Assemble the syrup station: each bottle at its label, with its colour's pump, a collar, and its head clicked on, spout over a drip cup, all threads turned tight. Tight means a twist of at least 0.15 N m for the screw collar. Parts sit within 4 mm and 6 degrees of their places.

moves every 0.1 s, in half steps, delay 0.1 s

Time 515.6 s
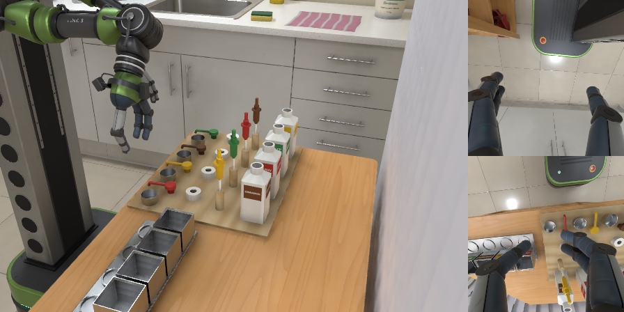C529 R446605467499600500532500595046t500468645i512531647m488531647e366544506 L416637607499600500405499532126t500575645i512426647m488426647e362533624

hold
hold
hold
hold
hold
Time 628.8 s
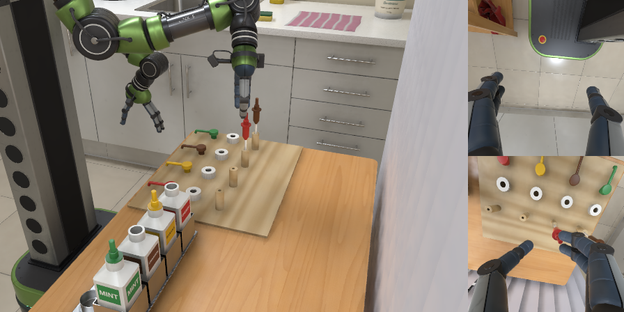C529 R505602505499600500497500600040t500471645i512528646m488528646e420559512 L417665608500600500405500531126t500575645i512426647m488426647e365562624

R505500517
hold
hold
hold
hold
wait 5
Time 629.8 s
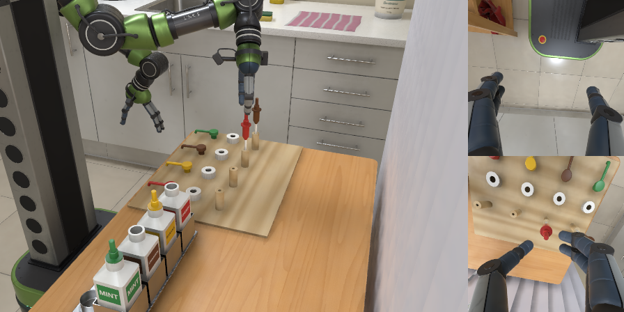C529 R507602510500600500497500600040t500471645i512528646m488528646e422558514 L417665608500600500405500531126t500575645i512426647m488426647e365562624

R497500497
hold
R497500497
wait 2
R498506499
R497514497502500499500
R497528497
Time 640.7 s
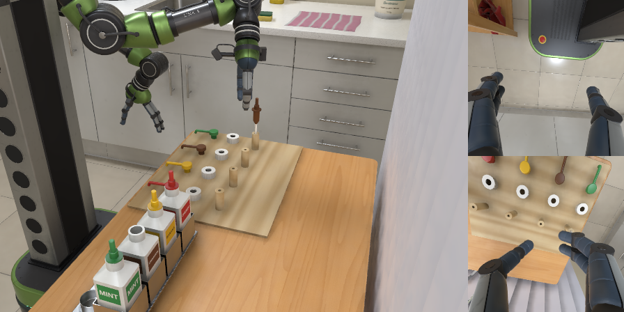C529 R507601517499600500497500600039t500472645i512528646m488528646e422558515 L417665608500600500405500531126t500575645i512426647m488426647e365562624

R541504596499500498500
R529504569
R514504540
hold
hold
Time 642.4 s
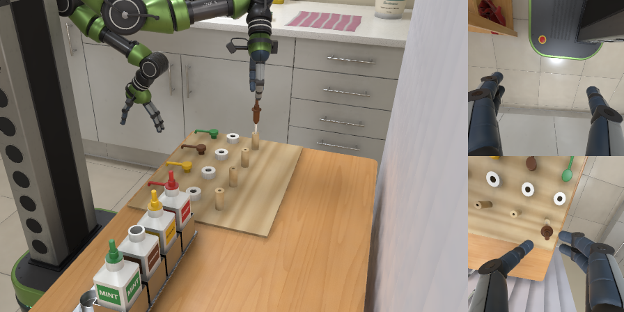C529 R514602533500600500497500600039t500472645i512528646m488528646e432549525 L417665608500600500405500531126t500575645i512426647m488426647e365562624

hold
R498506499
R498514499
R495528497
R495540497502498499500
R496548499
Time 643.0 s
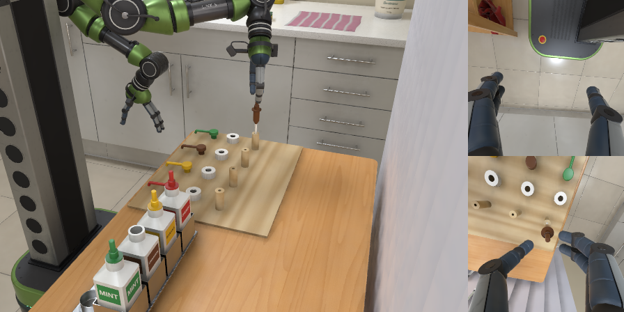C529 R514604533500600500497500600039t500472645i512528646m488528646e432549525 L417665608500600500405500531126t500575645i512426647m488426647e365562624

R498550499
R498542499
R498530499
R498518499
hold
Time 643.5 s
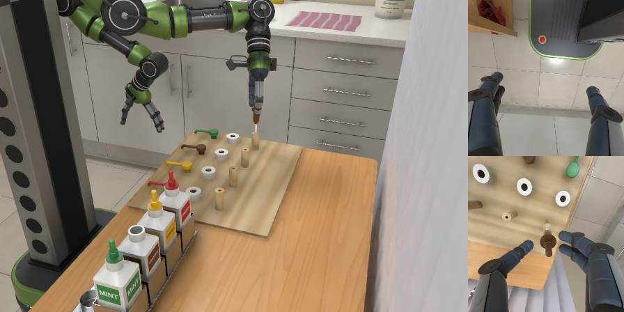C529 R514614533500600501496499600039t500472645i512528646m488528646e431549524 L417665608500600500405500531126t500575645i512426647m488426647e365562624

hold
hold
hold
Rt500508500i500493500m500493500
R500500500t500512500i500489500m500489500
Rt500512500i500489500m500489500
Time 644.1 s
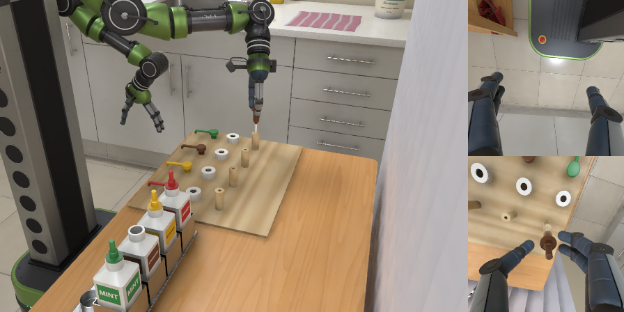C529 R514615533500600501496499600033t500475645i512525646m488525646e431549524 L417665608500600500405500531126t500575645i512426647m488426647e365562624

Rt500501500i500496501m500496501
R498500499t500503499i500498500m500498500
Rt500507497i500496498m500496498
Rt500511496i500494497m500494497
R498496499i500494497
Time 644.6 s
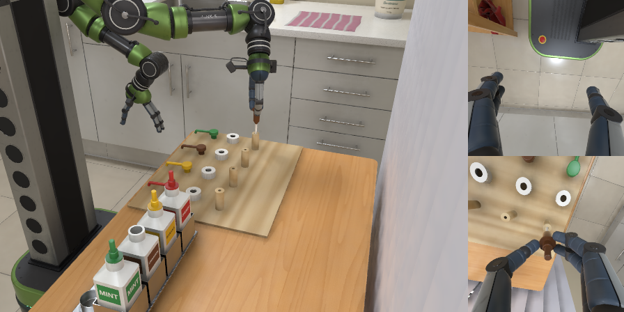C529 R514615533500600501496499600019t500482645i512519646m488519646e432549524 L417665608500600500405500531126t500575645i512426647m488426647e365562624

R498484499t500510497i500492498m500492498
R498464499
R498436499t500509497
R498410499
R496404493
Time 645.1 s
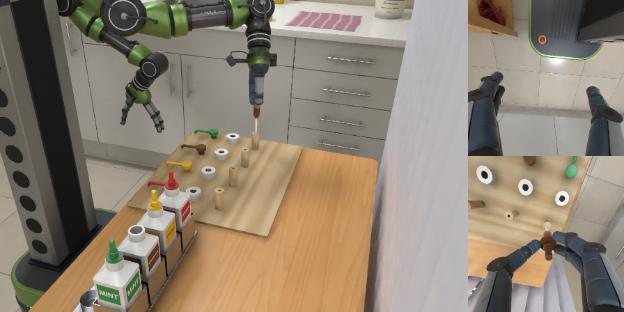C529 R514609533500600501496499600018t500483645i512519646m488519646e431550524 L417665608500600500405500531126t500575645i512426647m488426647e365562624

R493414483
R483434457499500498500
R473448429
R462458399499498498500
R453460383
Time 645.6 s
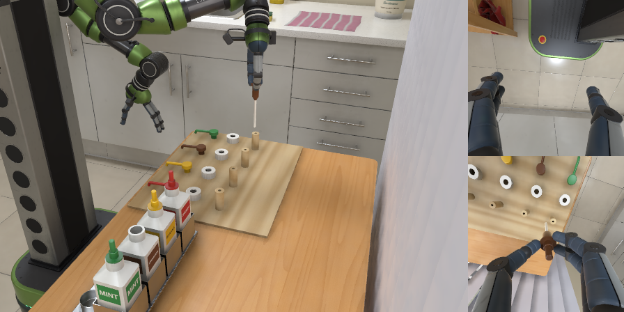C529 R512594526501600500496500600018t500483645i512519646m488519646e429552522 L417665608500600500405500531126t500575645i512426647m488426647e365562624

R448460372
R445460370
R443460371
R441460371
R441460371
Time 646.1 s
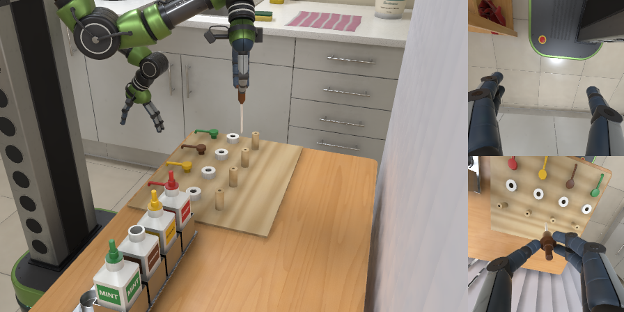C529 R502586500502600501495499600018t500483645i512519646m488519646e420559511 L417665608500600500405500531126t500575645i512426647m488426647e365562624

R441460371
R439462372499502502500
R438460374
R438460374501502502500
R438460374501502502500
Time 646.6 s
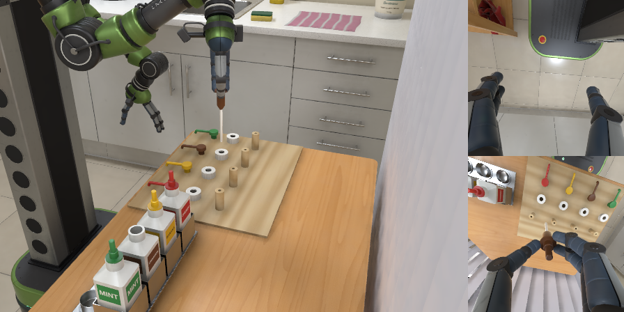C529 R490578475501600501495499600018t500483645i512519646m488519646e414563502 L417665608500600500405500531126t500575645i512426647m488426647e365562624

R439462372
R439462372
R441460371
R442460373
R443462371500500500500
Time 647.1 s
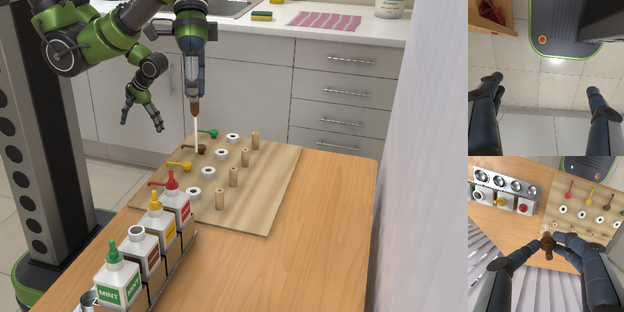C529 R478570449500600502496498600018t500483645i512519646m488519646e411563492 L417665608500600500405500531126t500575645i512426647m488426647e365562624

R443468371
R443478369
R441488371
R444504375
R447520382
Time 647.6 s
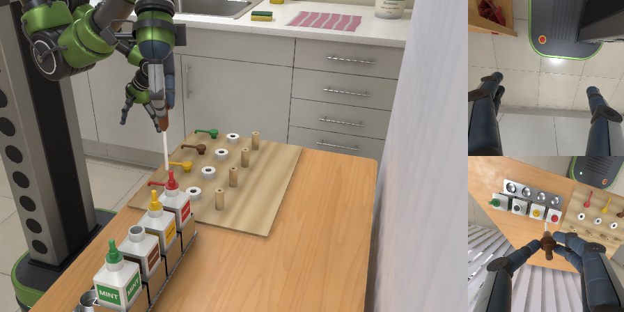C529 R468566425500600502496498600018t500483645i512519646m488519646e410561480 L417665607500600500405500531126t500575645i512426647m488426647e365562624

R449538392
R455550405t500508498i500491497m500492497
R466552429
R476546453
R487530477
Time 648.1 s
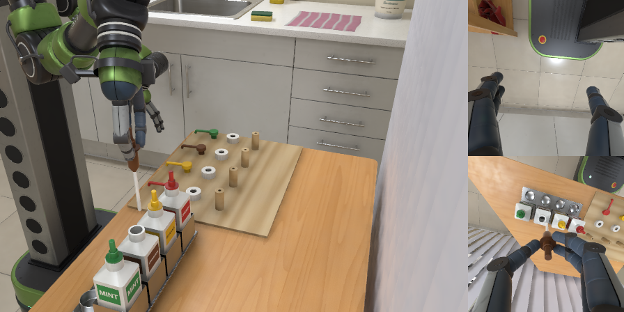C529 R459574402500600502496498600018t500483645i512518646m488518646e405560473 L417665607500600500405500531126t500575645i512426647m488426647e365562624

hold
hold
hold
hold
hold
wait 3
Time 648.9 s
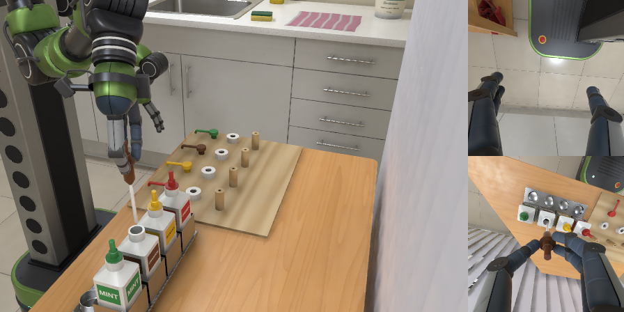C529 R458577400500600502496498600018t500482645i512518646m488518646e404561472 L417665607500600500405500531126t500575645i512426647m488426647e365562624

hold
hold
R499498504
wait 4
R499506502498500501500
R499518504496500501500
R499538504
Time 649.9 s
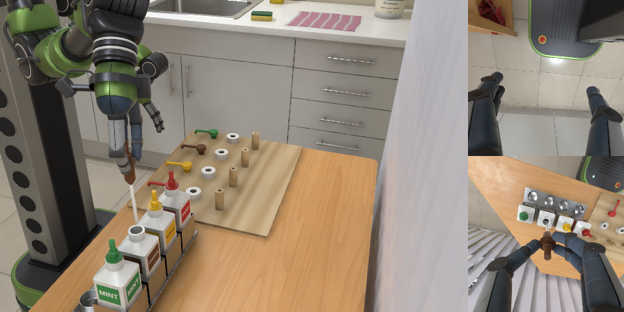C529 R458578401500600501496499600018t500482645i512518646m488518646e404561473 L417665607500600500405500531126t500575645i512426647m488426647e365562624

R499556504496500501500
R499576502
R499590502
R499590502498500501500
R499582502
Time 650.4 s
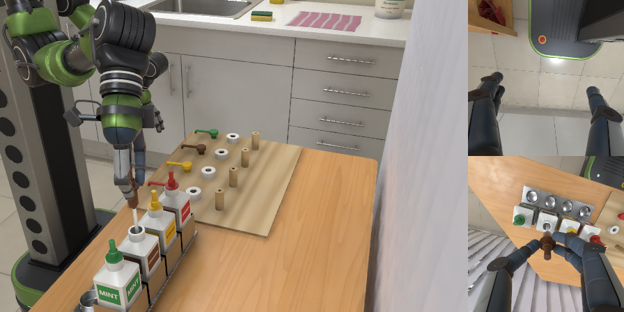C529 R458589401499600500496500600018t500482645i512518646m488518646e401563476 L417665607500600500405500531126t500575645i512426647m488426647e365562624

R499568502
R499558502
R499552502
R497550503
R499544502
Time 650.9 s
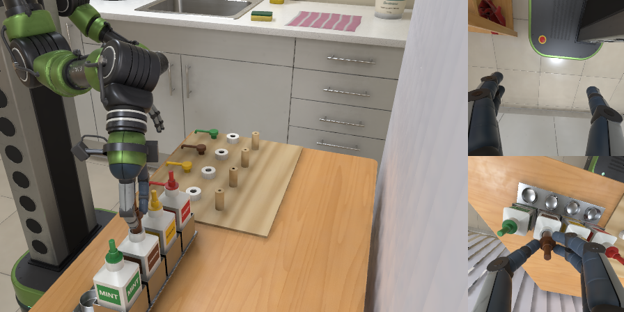C529 R458605401499600499496501600018t500482645i512518646m488518646e398565479 L417665607500600500405500531126t500575645i512426647m488426647e365562624

R499536502
R498522501
hold
hold
hold
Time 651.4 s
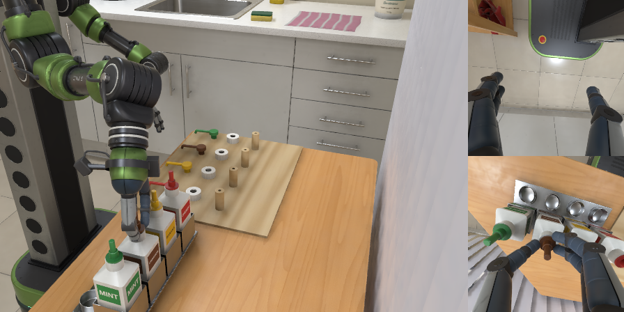C529 R458611401499600499496501600018t500482645i512518646m488518646e398565480 L417665607500600500405500531126t500575645i512426647m488426647e365562624

R499500502t500507497i500494498m500495498
R499498502t500502499i500498499m500498499
Rt500499500i500501500m500501500
R499496502t500498500i500502500m500502500
R499484504t500497500i500503500m500503500
R500468508t500496500i500504500m500504500
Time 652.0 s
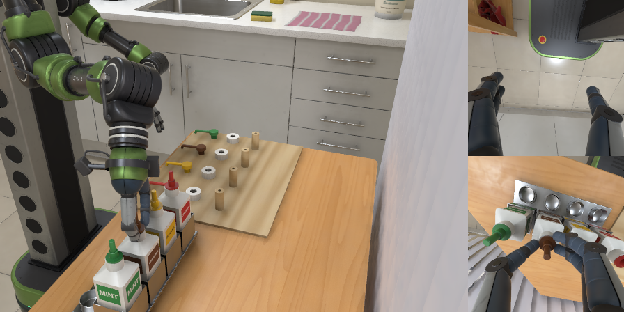C529 R458611401499600499496501600022t500481645i512519646m488519646e398565480 L417665607500600500405500531126t500575645i512426647m488426647e365562624

R504444520t500489500i500511500m500511500
R508428533500498500500i500509500m500508500
R512432555500496500500
R519448578500494500500m500502500
R527470605502492499500
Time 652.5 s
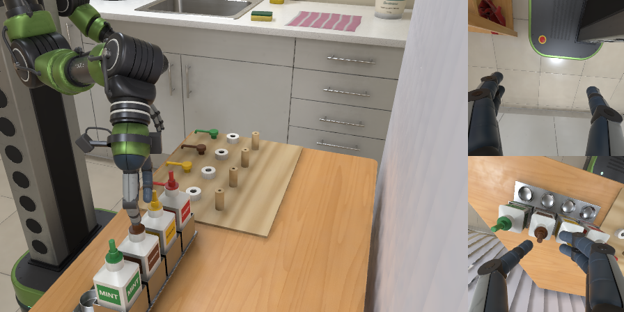C529 R459601405499600499495501600042t500470645i512529646m488529646e398566481 L417665607500600500405500531126t500575645i512426647m488426647e365562624

R532486624502492499500
R536494635502490499500
R537500639502490501500
R535506640501490502500
R537512639502492499500
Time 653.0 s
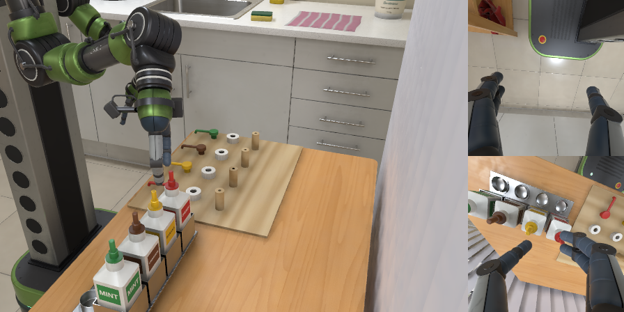C529 R465597426499600499490501599043t500469645i512530646m488529646e395569491 L417665607500600500405500531126t500575645i512426647m488426647e365562624

R536524637502492499500
R536534635502492499500
R533542634502490499500
R533544634502490499500
R533546632502490499500
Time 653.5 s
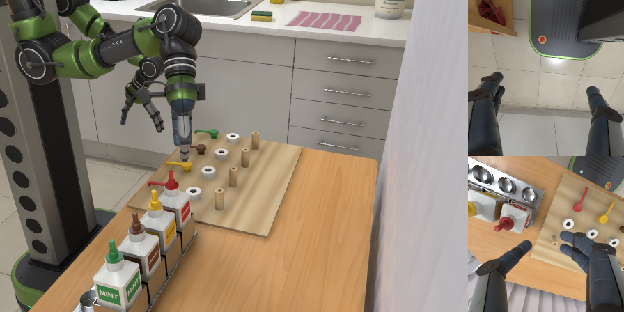C529 R473601454499600499484501599043t500469645i512530646m488529646e392570499 L417665608500600500405500531126t500575645i512426647m488426647e365562624

R535546632502490499500
R535546632502490499500
R535546633502490499500
R535544633502492499500
R535546633502492499500
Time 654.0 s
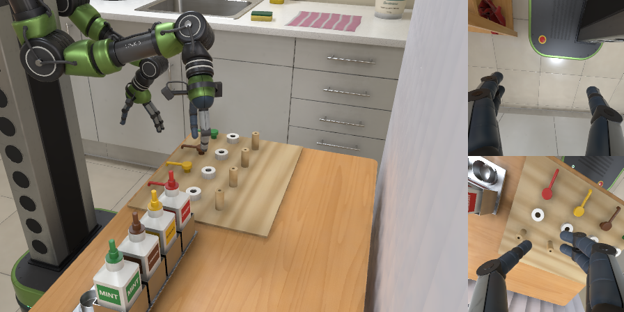C529 R481612483499600500476500597043t500469645i512530646m488529646e392570505 L417665608500600500405500531126t500575645i512426647m488426647e365562624

R535546632502492499500
R535546633501490498500
R535544633501490498500
R535544633502490499500
R535544632502490499500
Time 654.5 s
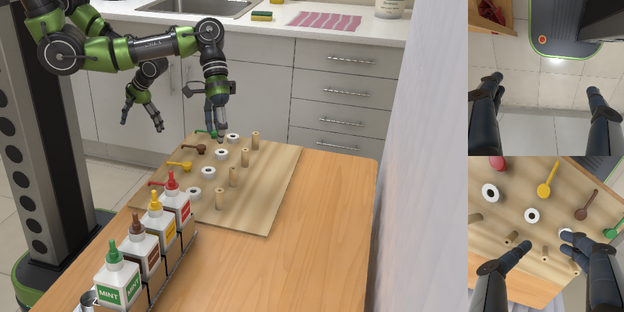C529 R489621510500600500471500596043t500469645i512530646m488529646e399568511 L417665608500600500405500531126t500575645i512426647m488426647e365562624

R535544632502490499500
R533544626502492499500
R528540617502492499500
R521532594
R516522568501496498500
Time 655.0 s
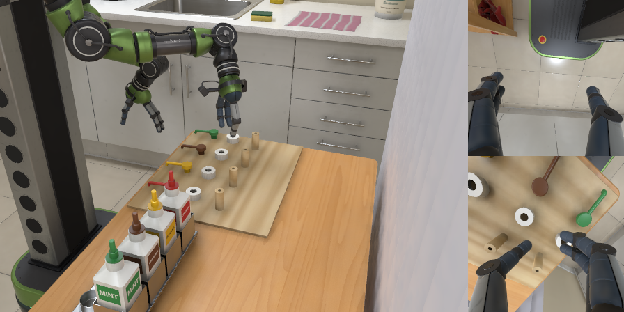C529 R496631536499600500465500594043t500469645i512530646m488529646e411563521 L417665608500600500405500531126t500575645i512426647m488426647e365562624

R507512539
R503504518
hold
hold
hold
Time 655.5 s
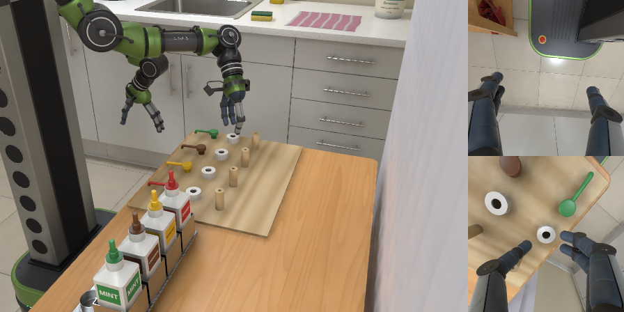C529 R498634545500600500463500593043t500469645i512530646m488529646e415560526 L417665608500600500405500531126t500575645i512426647m488426647e365562624

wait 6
R497498497
hold
hold
hold
R498508499500498500500
R497518497
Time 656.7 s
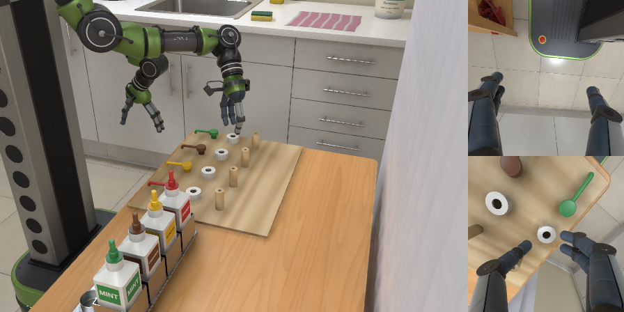C529 R498634545500600500463500593043t500469645i512530646m488529646e415560525 L417665608500600500405500531126t500575645i512426647m488426647e365562624

R497532497
R497542497
R498542499
R498534499
R498520499500500500500
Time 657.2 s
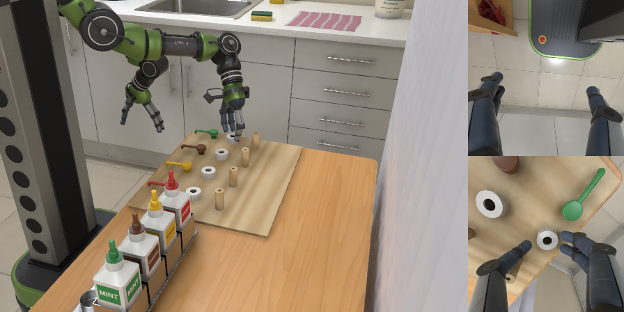C529 R498640544500600500462500593043t500469645i512530646m488529646e416559526 L417665608500600500405500531126t500575645i512426647m488426647e365562624

hold
hold
hold
hold
R498500501t500508500i500492500m500493500
Rt500502499i500499500m500499500
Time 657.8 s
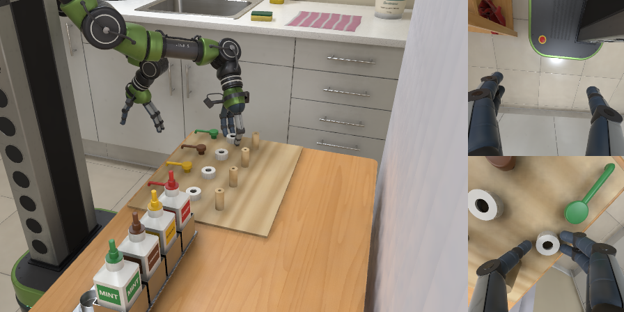C529 R498643544500600500462500593043t500469645i512530646m488529646e417558526 L417665608500600500405500531126t500575645i512426647m488426647e365562624

Rt500506499i500496500m500496500
R499500498t500505500i500496500m500496500
Rt500504501
R498498499t500503501i500496501m500496501
R498494499t500501500i500499500m500499500
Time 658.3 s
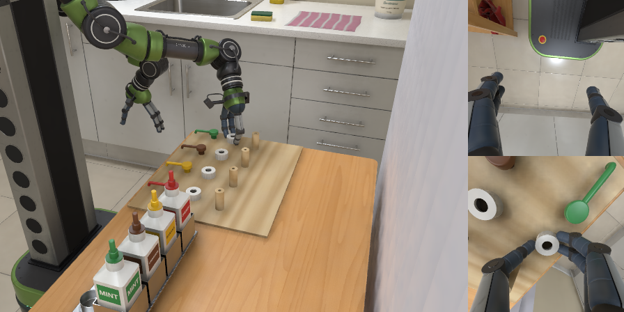C529 R498643544500600500462500593031t500476646i512524646m488524646e418558527 L417665608500600500405500531126t500575645i512426647m488426647e365562624

R498488499t500507498i500496499m500496499
Rt500511495i500492497m500492497
Rt500513495i500491497m500491497
Rt500513496i500490497m500489497
Rt500512497
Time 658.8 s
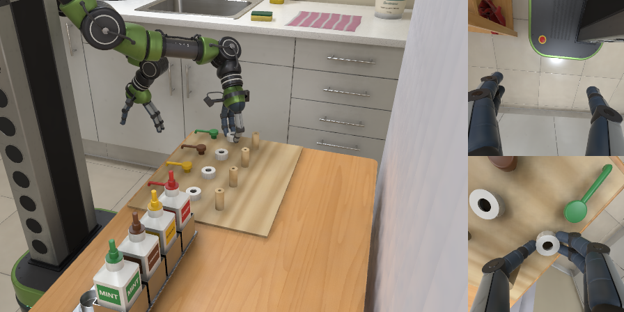C529 R498642544500600500462500593028t500478644i512523646m488523646e417559526 L417665608500600500405500531126t500575645i512426647m488426647e365562624

hold
hold
R498494501 L498496499
R498484501e501486502 L498486499e500486500
R498470499e501470502 L498470501e500470500
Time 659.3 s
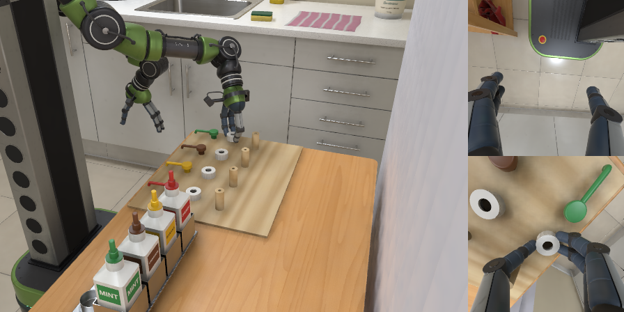C529 R498641544500600500462500593028t500478645i512523646m488523646e417559526 L417665608500600500405500531126t500575645i512426647m488426647e365562624

R498452499e500454500 L498452501e499454498
R498438499e498448499 L498438501e496444501
R498430499e496446499 L498432499e494440502
R498434499e498444501 L498436499e496442501
R498438499e498444501 L498438499e498442501
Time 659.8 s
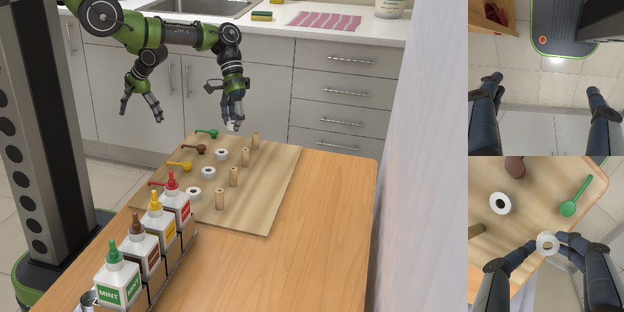C529 R498631544500600500462500593028t500478645i512523646m488523646e417551526 L417655608500600500405500531126t500575645i512426647m488426647e365553624

R498442499e500444500 L498442499e500444500
R498442499e500444500 L498442499e498444501
R498442499e500444500 L498442501e500444500
R498442501e501444502 L498442501e500444500
R496444501e501444502 L498444501e500444500
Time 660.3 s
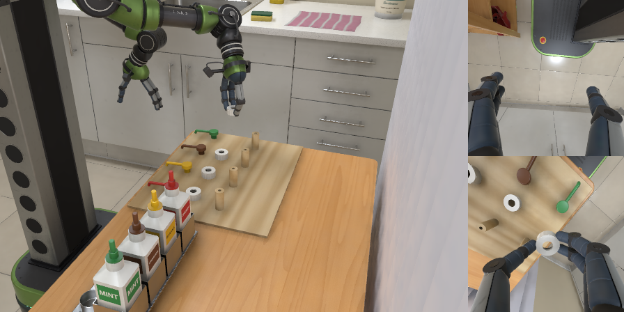C529 R498620544500600500462500593028t500478645i512523646m488523646e416540526 L417644608500600500405500531126t500575645i512426647m488426647e364542624

R496450501e502442501 L498450499e504446499
R498460499e505444503 L498462499e508450498
L498476499
hold
hold
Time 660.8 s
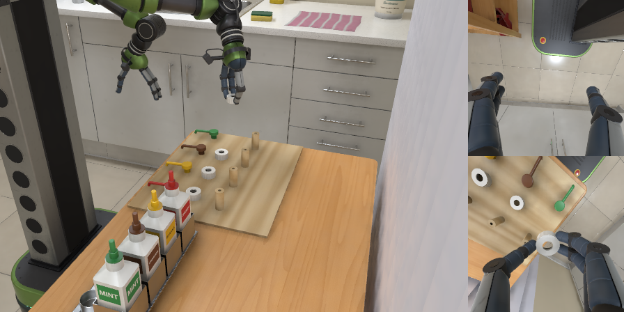C529 R498611544500600500462500593028t500478645i512523646m488523646e417528526 L417635608500600500405500531126t500575645i512426647m488426647e365532624

hold
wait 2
R494496487
R489494470500498500500
R481490441500496500500
R475486414500494500500
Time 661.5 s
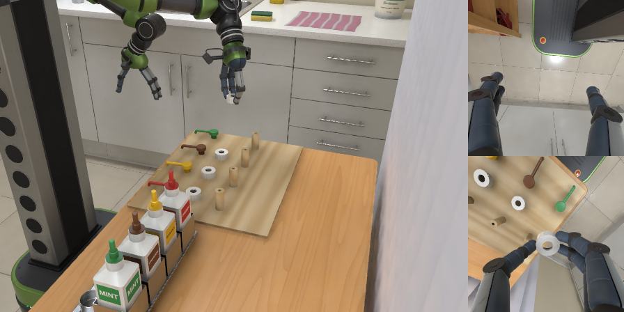C529 R498611543500600500462500593028t500478645i512523646m488523646e416529525 L417635608500600500405500531126t500575645i512426647m488426647e365531624

R468484391500492500500
R466482377500490500500
R462482370500490500500
R463480367500490500500
R461480368500490500500
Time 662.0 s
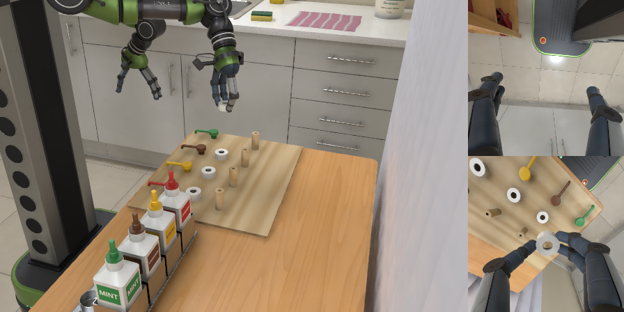C529 R493608525499600500457499591028t500478645i512523646m488523646e403536514 L417634608500600500405500531126t500575645i512426647m488426647e365531624

R463480367500490500500
R461482368500490500500
R463482367500490500500
R463482367500492500500
R463480369500492500500
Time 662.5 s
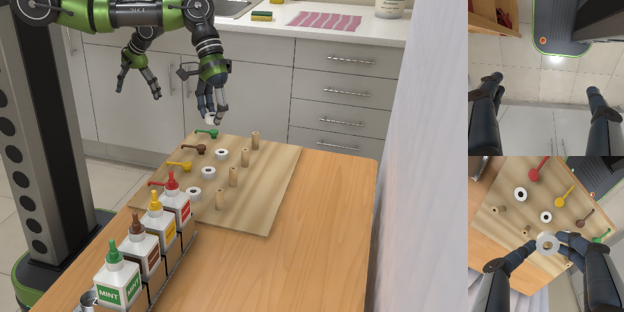C529 R486605498499600501451498587028t500478645i512523646m488523646e391540506 L417634608500600500405500531126t500575645i512426647m488426647e365531624

R462480370498492501500
R463480367498490501500
R463482367498490501500
R463480367499490498500
R463480367499490498500
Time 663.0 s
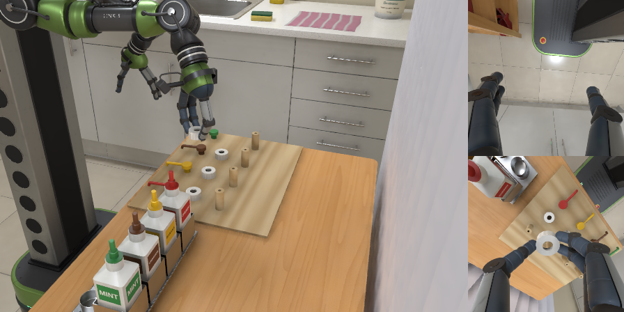C529 R478601468498600502445498584028t500478645i512523646m488523646e385541502 L417634608500600500405500531126t500575645i512426647m488426647e365531624

R463480369499490498500
R465482375500492500500
R468484384498492501500
R473486408498494501500
R479490435
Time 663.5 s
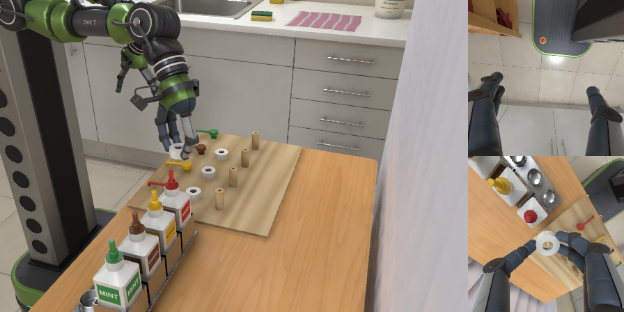C529 R472597445499600502440497580028t500478645i512523646m488523646e386541498 L417634608500600500405500531126t500575645i512426647m488426647e365531624

R487492464
R493496483500498500500
hold
hold
hold
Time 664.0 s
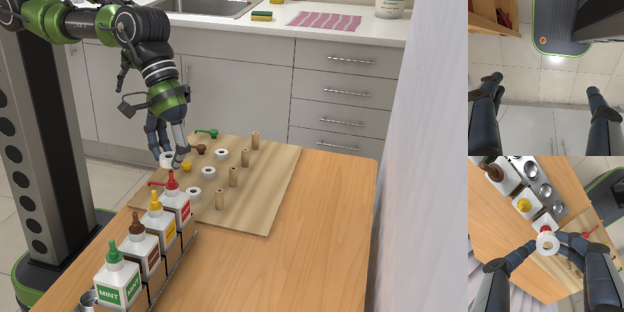C529 R469596434498600502438497579028t500478645i512523646m488523646e387540495 L417634607500600500405500531126t500575645i512426647m488426647e365531624

hold
hold
R499498502
R499498504
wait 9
R498510501
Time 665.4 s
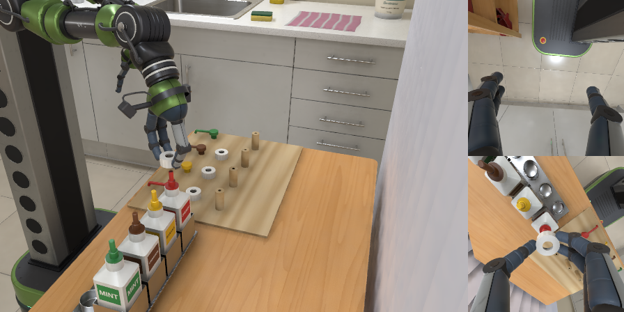C529 R469596434498600502438497578028t500478645i512523646m488523646e387540495 L417634607500600500405500531126t500575645i512426647m488426647e365531624

R499524498
R499542498
R501552498
R499552498498500501500
R500544500
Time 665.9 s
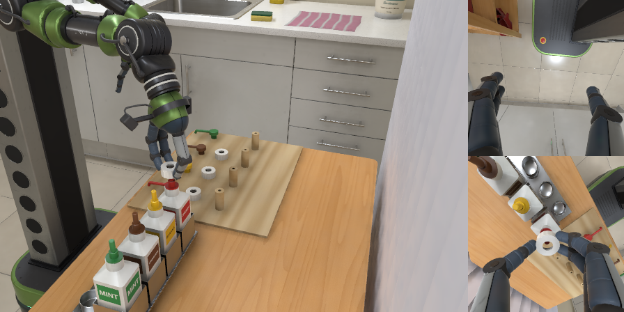C529 R469603434498600502438497578028t500478645i512523646m488523646e388540495 L417634608500600500405500531126t500575645i512426647m488426647e365531624

R498530501
R498518501
R498510501499500498500
R498508501
R498508501
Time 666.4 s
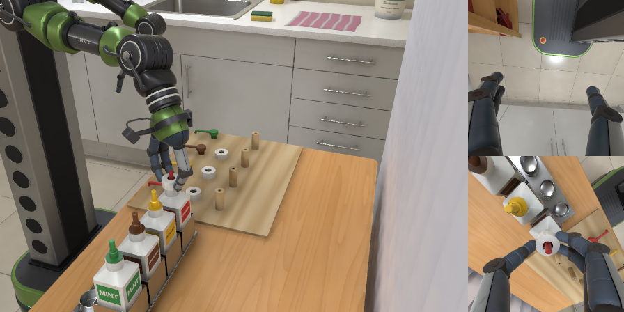C529 R469608434498600501438498578028t500478645i512523646m488523646e388540495 L417634608500600500405500531126t500575645i512426647m488426647e365531624

R498508501
R498504501
hold
hold
R498498501500512500500i500488496m500488496
